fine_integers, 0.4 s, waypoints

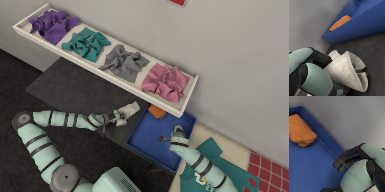R 561 -113 952, 0 0 -100, 100 0 0, 43, tips 12 11 105, 17 67 105, 3 67 105. L 521 210 821, 25 -14 -96, -83 48 -29, 16, tips 13 -28 103, 18 -55 104, 3 -58 105. Base. Camera 267 23 1776, 45 11 -89, 46 -88 12
56112,-11318,95200,-22203,-22182,-2,4273,1229,1140,10456,1742,6663,10509,323,6681,10529,52114,20999,82089,-14886,25667,-3758,1576,1309,-2843,10257,1763,-5546,10411,340,-5813,10457,0,0,0

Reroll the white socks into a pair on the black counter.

56098,-11331,95207,-22202,-22182,-2,4293,1238,1119,10456,1737,6613,10510,322,6606,10484,52421,20866,82128,-14782,25478,-4204,0,1409,-3360,10161,1769,-4970,10305,340,-5439,10359,-1,-9,-4
